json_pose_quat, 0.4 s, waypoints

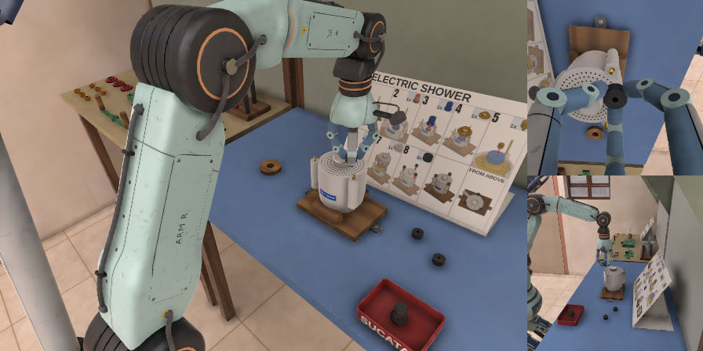R 484 -26 217, 0 0 -100, -84 55 0, 19, tips 0 -17 146, 15 9 146, -15 9 146. Camera -94 -310 658, 58 55 -60, 62 -77 -11
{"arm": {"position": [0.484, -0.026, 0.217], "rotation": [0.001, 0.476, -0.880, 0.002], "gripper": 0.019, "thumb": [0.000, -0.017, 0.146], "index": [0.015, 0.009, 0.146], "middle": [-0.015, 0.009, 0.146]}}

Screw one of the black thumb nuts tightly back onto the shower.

{"arm": {"position": [0.503, 0.064, 0.214], "rotation": [0.000, 0.641, -0.767, 0.001], "gripper": 0.004, "thumb": [0.000, 0.001, 0.136], "index": [-0.008, -0.004, 0.132], "middle": [0.007, -0.004, 0.132]}}
